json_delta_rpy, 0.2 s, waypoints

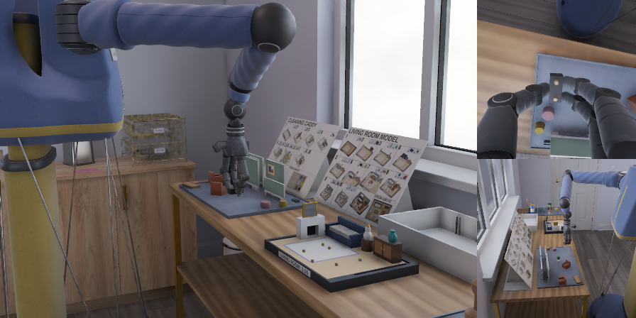R 536 -118 94, -1 4 -100, -31 95 4, 17, tips 0 -22 176, 15 18 178, -15 18 178. Base. Camera 196 -1858 508, 19 96 -18, 98 -20 -2

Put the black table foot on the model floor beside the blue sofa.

{"arm": {"position": {"x": 9.9, "y": -30.7, "z": 49.9}, "rotation": {"roll": 0.2, "pitch": 0.5, "yaw": 6.0}, "grip": 0.01, "thumb": {"thumb_x": 0.0, "thumb_y": 13.2, "thumb_z": -5.0}, "index": {"index_x": 0.0, "index_y": -9.9, "index_z": -3.1}, "middle": {"middle_x": 0.0, "middle_y": -9.5, "middle_z": -3.9}}, "base": {"forward": 0.1, "left": 0.0, "turn_left": 0.0}}
